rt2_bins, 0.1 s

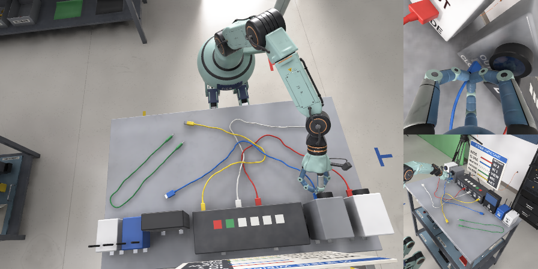R 718 193 42, 77 -2 -64, 23 -93 30, 1, tips 0 -10 134, 5 3 131, -8 6 134. Base. Camera 832 -162 948, -39 -2 -92, 10 99 -7

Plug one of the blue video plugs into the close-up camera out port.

0 126 128 129 128 128 128 241 128 126 130 131 130 130 126 130 130 128 128 128
